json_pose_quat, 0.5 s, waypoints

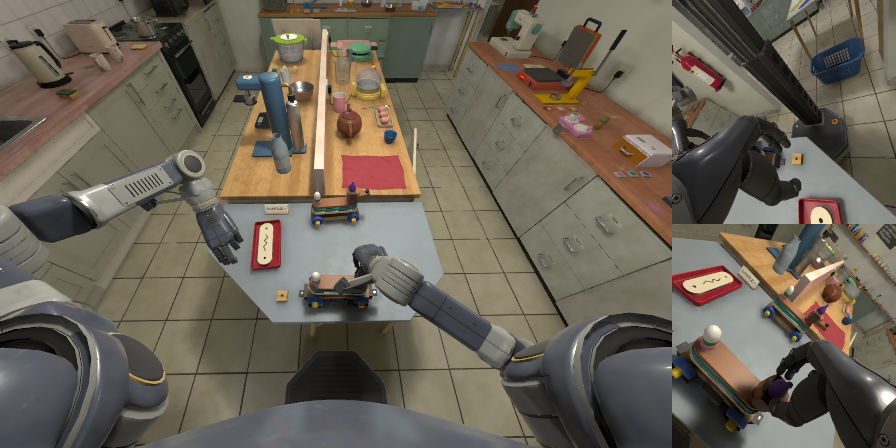R 367 -74 194, 1 0 -100, 97 23 1, 35, tips 14 22 125, 24 71 126, 6 72 125, -10 41 65, -21 39 59. L 406 303 242, 0 -1 -100, 86 52 -1, 45, tips 15 -17 124, 24 -77 126, 6 -77 125, -10 -40 66, -21 -39 59. Base. Head 0 54. Camera 106 2 794, 58 0 -81, 0 -100 0
{"right": {"position": [0.367, -0.074, 0.194], "rotation": [0.003, 0.622, 0.783, 0.002], "gripper": 0.035, "thumb": [0.014, 0.022, 0.125], "index": [0.024, 0.071, 0.126], "middle": [0.006, 0.072, 0.125], "ring": [-0.010, 0.041, 0.065], "little": [-0.021, 0.039, 0.059]}, "left": {"position": [0.406, 0.303, 0.242], "rotation": [0.001, 0.492, 0.871, -0.003], "gripper": 0.045, "thumb": [0.015, -0.017, 0.124], "index": [0.024, -0.077, 0.126], "middle": [0.006, -0.077, 0.125], "ring": [-0.010, -0.040, 0.066], "little": [-0.021, -0.039, 0.059]}, "base": [0.000, 0.000, 0.000], "head": [-0.001, 0.951]}

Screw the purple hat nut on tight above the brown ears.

{"right": {"position": [0.368, -0.076, 0.190], "rotation": [0.001, 0.622, 0.783, 0.001], "gripper": 0.020, "thumb": [0.015, 0.030, 0.125], "index": [0.024, 0.063, 0.126], "middle": [0.006, 0.065, 0.125], "ring": [-0.010, 0.041, 0.066]}, "left": {"ring": [-0.010, -0.040, 0.065]}, "head": [-0.002, 0.949]}
